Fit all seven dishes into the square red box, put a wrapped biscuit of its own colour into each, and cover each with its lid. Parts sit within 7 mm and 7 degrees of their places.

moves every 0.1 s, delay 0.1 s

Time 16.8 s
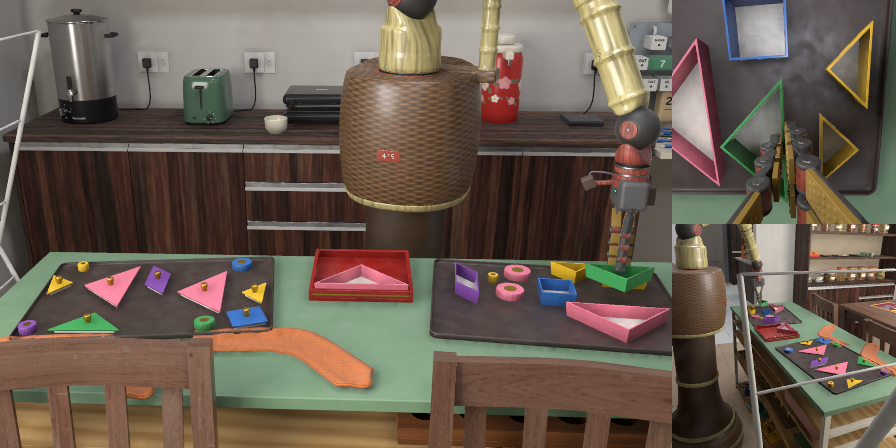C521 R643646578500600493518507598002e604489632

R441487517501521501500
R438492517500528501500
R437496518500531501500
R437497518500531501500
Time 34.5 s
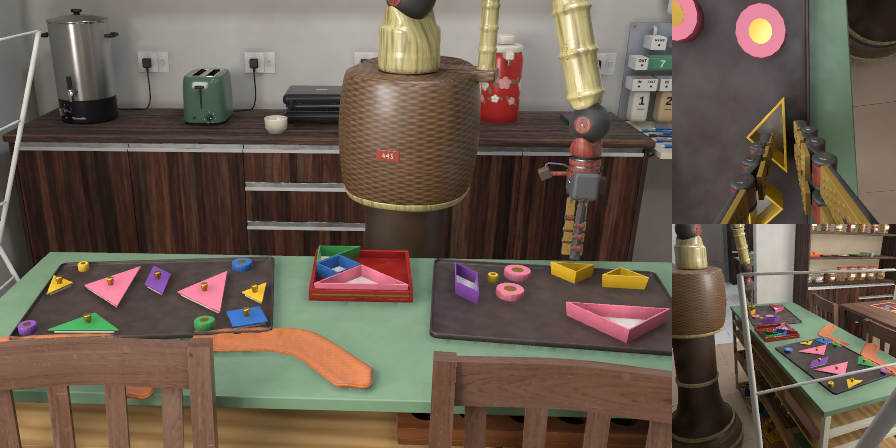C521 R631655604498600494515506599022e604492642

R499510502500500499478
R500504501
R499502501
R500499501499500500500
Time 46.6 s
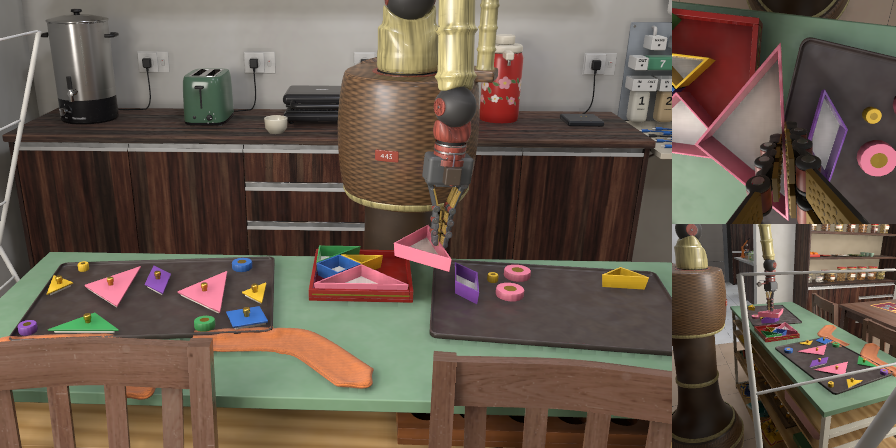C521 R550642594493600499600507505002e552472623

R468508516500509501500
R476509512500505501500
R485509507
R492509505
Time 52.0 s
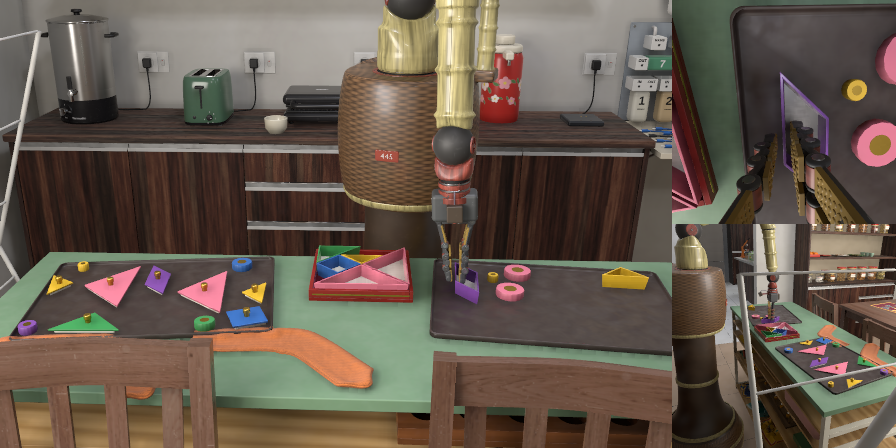C521 R563659587507600499599493485006e555489613

hold
hold
hold
R499486502
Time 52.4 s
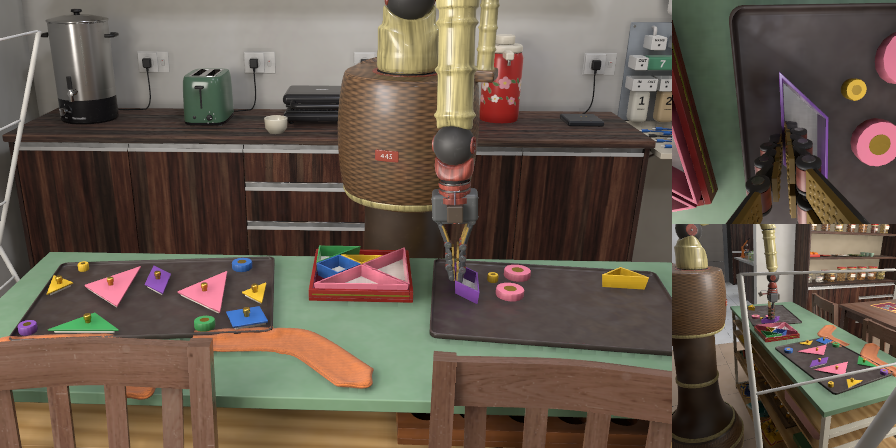C521 R563659587507600499599493485002e555489613

R498474503
R495463506500503500500
R489463513500507500500
R479469520500519500500
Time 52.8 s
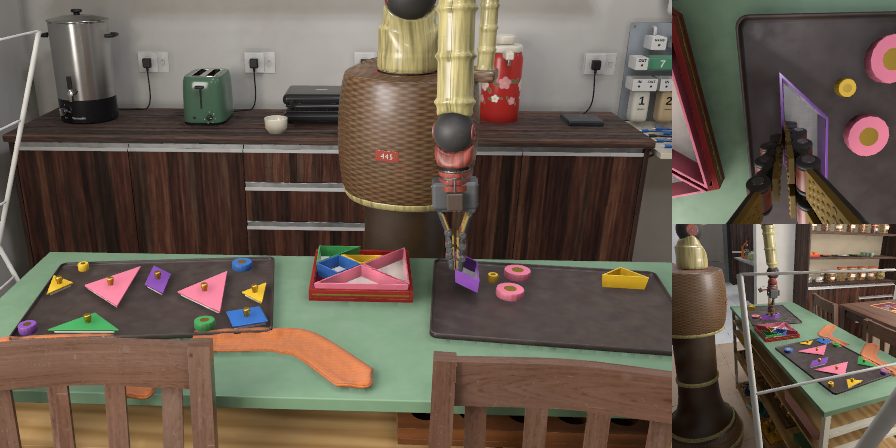C521 R563651588507600499598493484002e555480616

R470479528500530500500
R465488532500537500500
R464492534500539500500
R465497535500539500500
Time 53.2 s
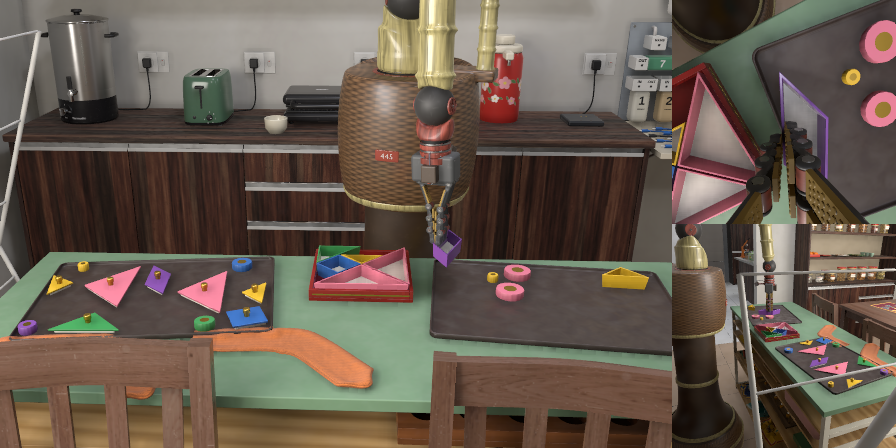C521 R550641598506600495582492443002e544470627

R465498535500538500500
R465500535500538501500
R465501534500538501500
R467504532500536501500
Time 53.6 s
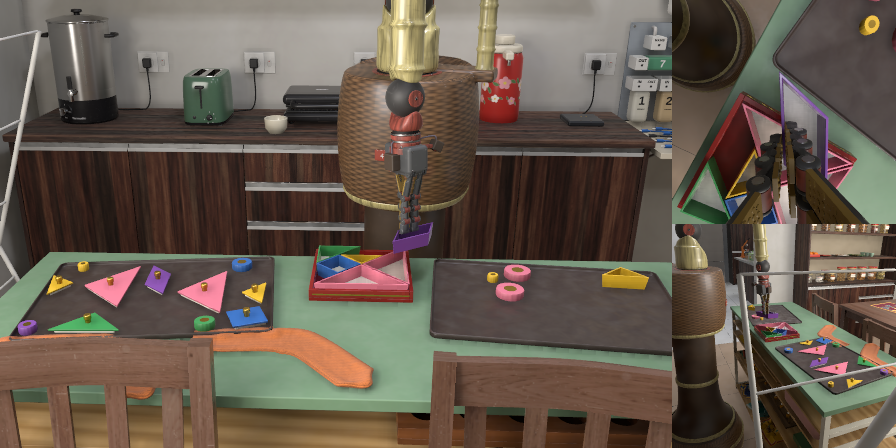C521 R535641612503600492539492408002e534470641

R469506530500533500500
R475508524500523500500
R481510519501514501500
R488511512501506501500
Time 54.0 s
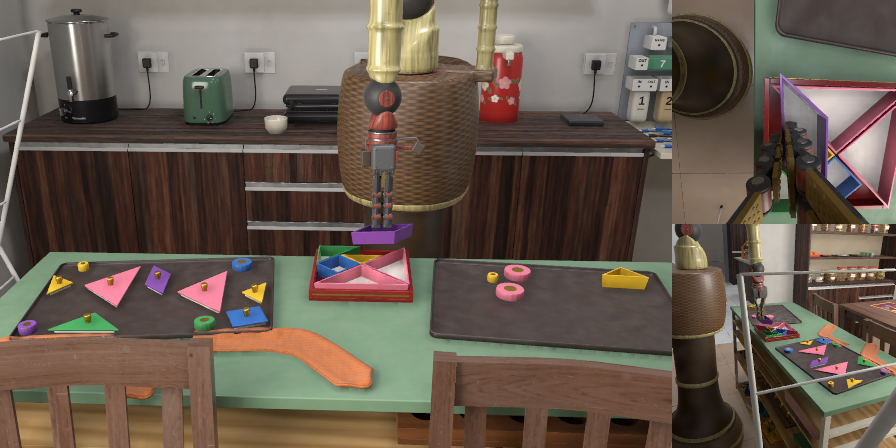C521 R523644623500600492499492400002e528473649

R494510506
R498505503
hold
hold
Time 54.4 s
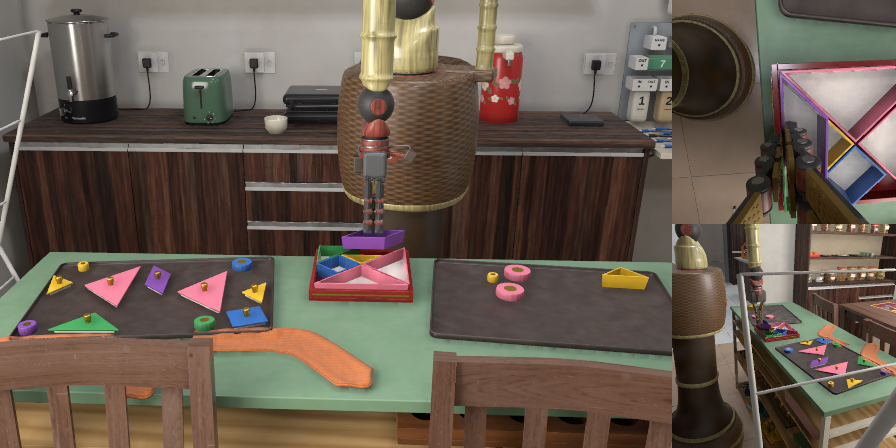C521 R521648625499600493496493400002e527476649

R499498502
R499499501
R499504501
R499510501
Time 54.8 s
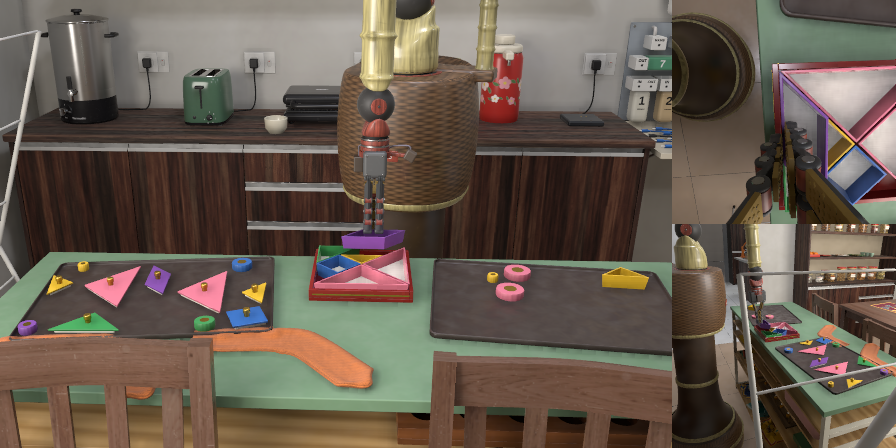C521 R521648625499600493496493400002e526477649

R499513502499501500500
R499512502
R500511502
R500511501
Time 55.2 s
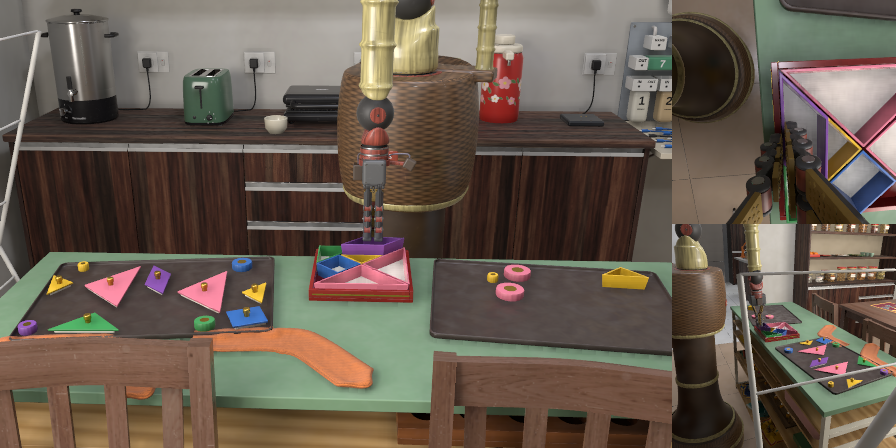C521 R521653625499600492495492400002e527482650

R500510501
R499508501500500500510
R499504501500500500507
hold
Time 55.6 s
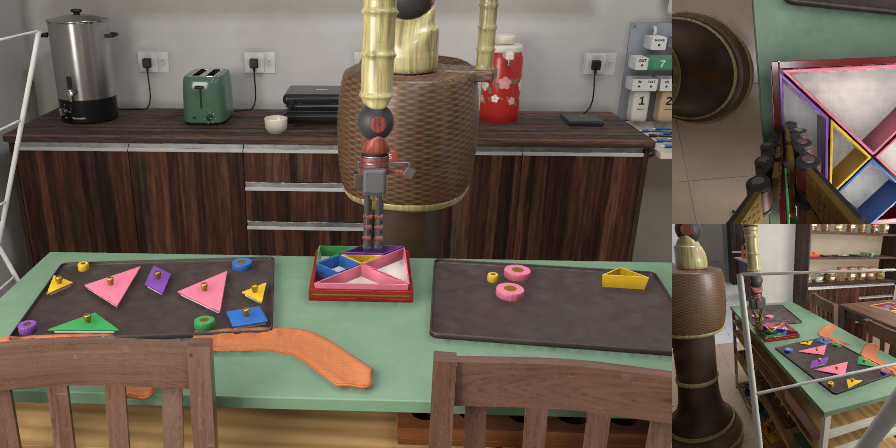C521 R521658625499600492495492400002e526487650

hold
hold
hold
hold
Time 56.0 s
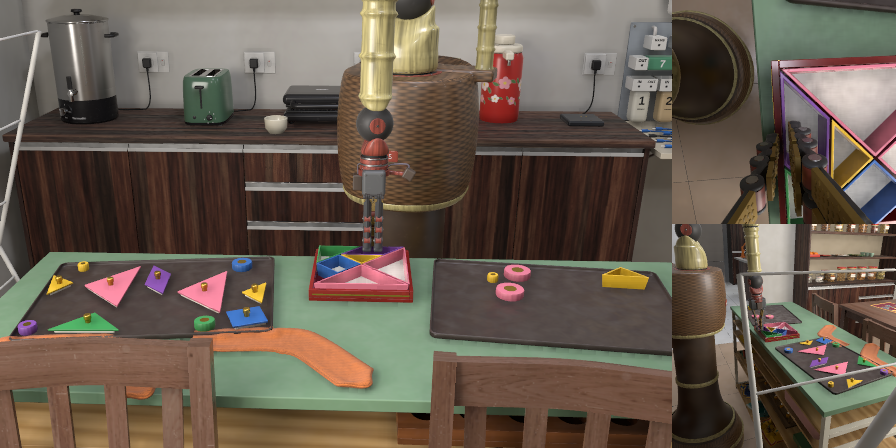C521 R521658625499600492495492400013e526487650

hold
R500485501
R501474501
R501478500
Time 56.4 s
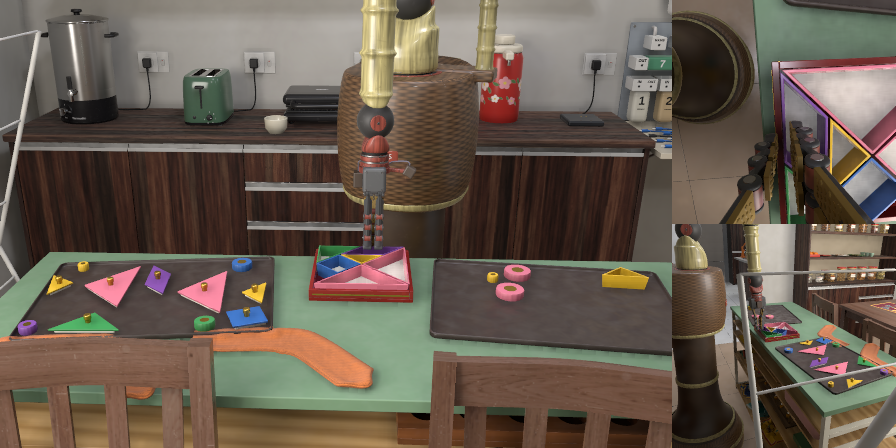C521 R521653625499600492495492400013e527482650

R501491502
hold
hold
R499499501
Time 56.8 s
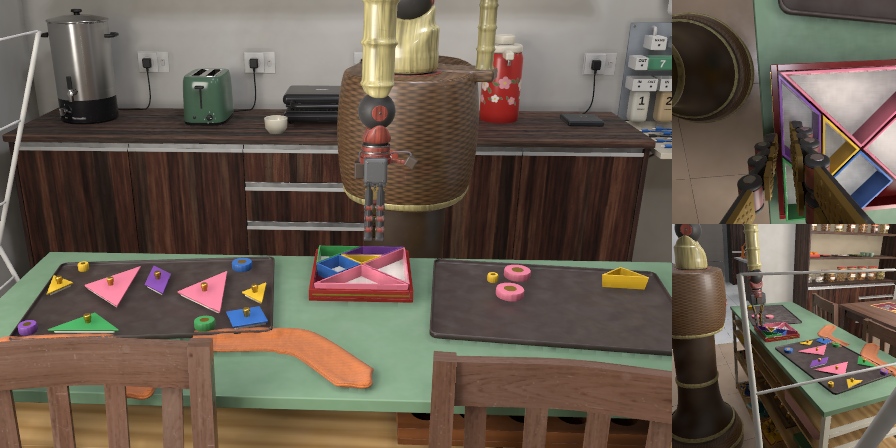C521 R521651625499600492495492400013e527480650

Re500502501
Re500502502
Re500502502
Re500502501
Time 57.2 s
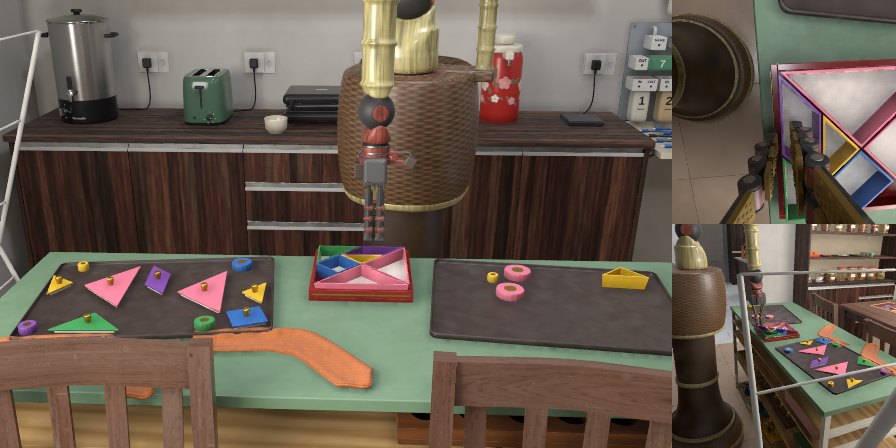C521 R521651625499600492495492400013e527480650

Re500502501
Re500502501
R502497501499500500509e501500500
R517487497500500500500
R535475491
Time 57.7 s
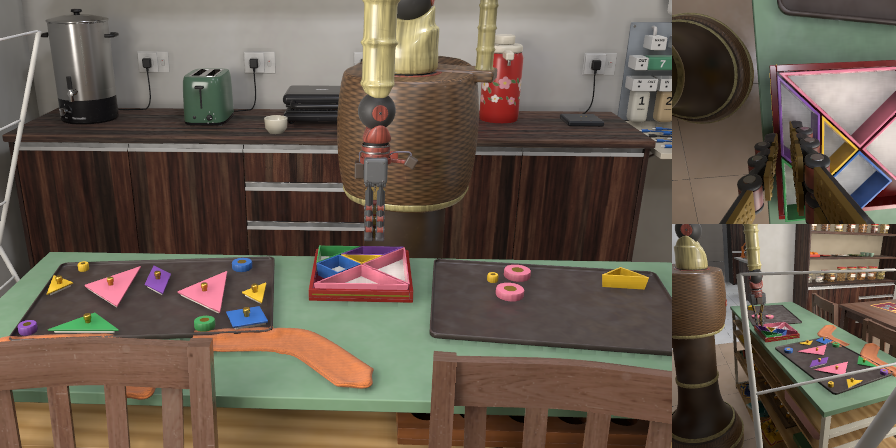C521 R522651624499600492495492400013e527480650

R551475486501500500500
R560484484502501500500
R564493483503502499500
R564497482
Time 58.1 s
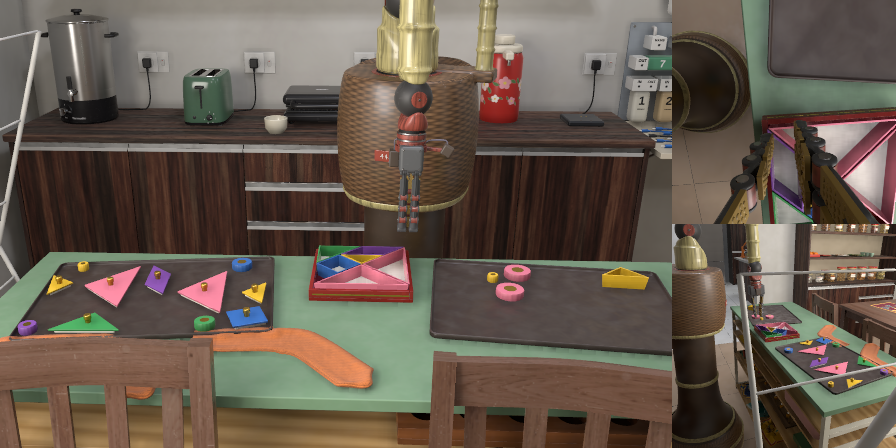C521 R547642617498600494494494400022e547471638

R564498483502501499500e547505498
R564498484502501499500
R576497483503502498500
R598498478505503497500
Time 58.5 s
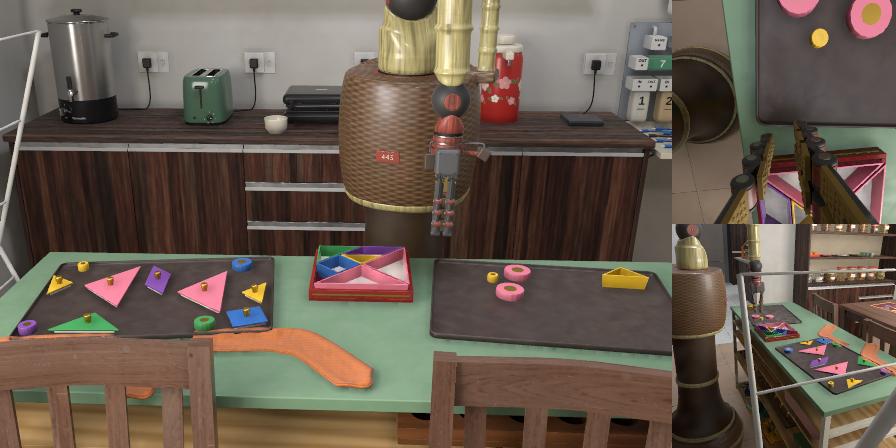C521 R561642612497600494493494400022e559470634

R615500474506503497500e595504462
R622503473506503497500e599508471
R617506476506503497500e581512475
R601510483e567521487
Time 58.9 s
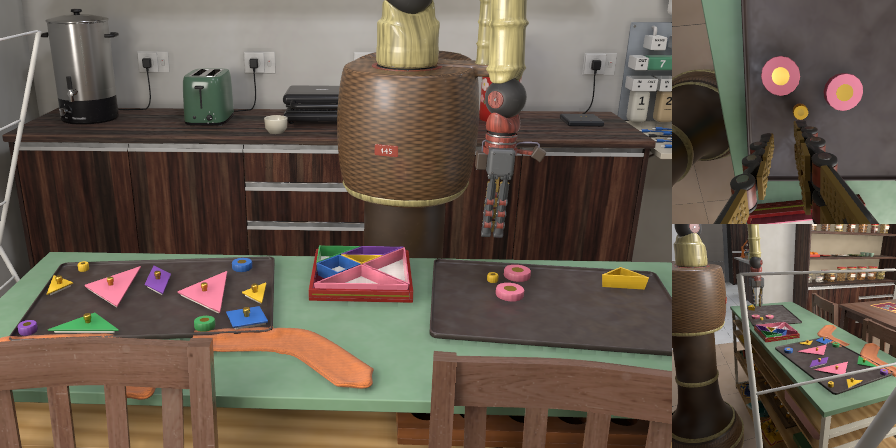C521 R594640602497600498490498401022e586468624

R590509484506503496500e553525495
R584508484e540530504
R582504480508503495500e530533509
R599498471e533538513
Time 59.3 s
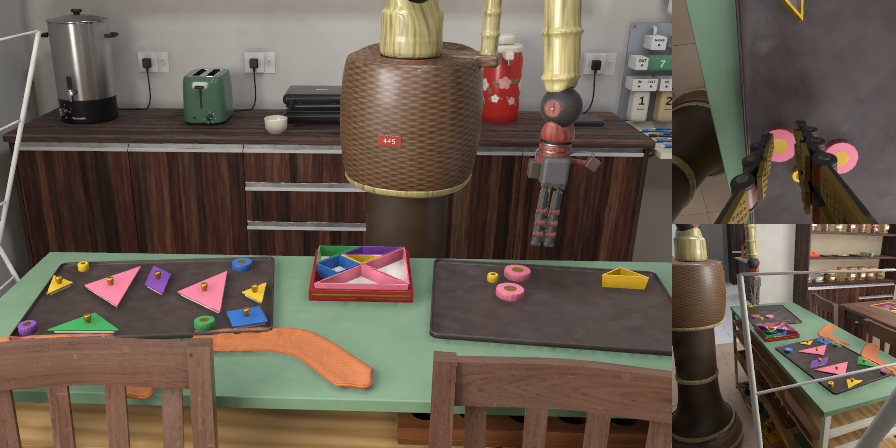C521 R611643599497600498489497401022e598472623

R622502465509504495500e543550517
R643506460e551562521
R657510456510504496500e555572523
R667513453e559581524
